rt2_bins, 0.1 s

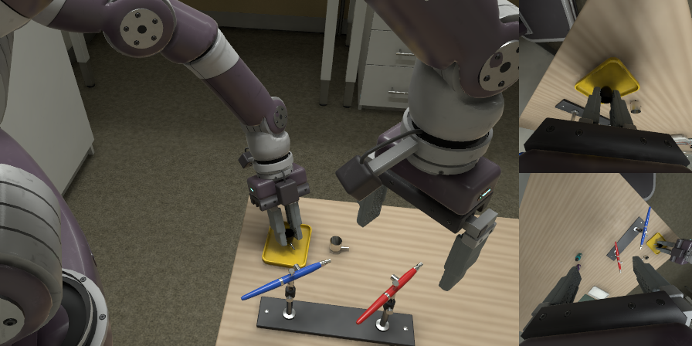R 396 -331 1136, 0 0 -100, 0 100 0, 94. L 483 -68 834, -9 -41 -91, 97 -24 1, 21. Camera 78 -477 1534, 46 56 -69, 76 -64 -1

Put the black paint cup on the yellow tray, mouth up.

0 128 128 128 128 128 128 0 128 128 126 128 128 128 255
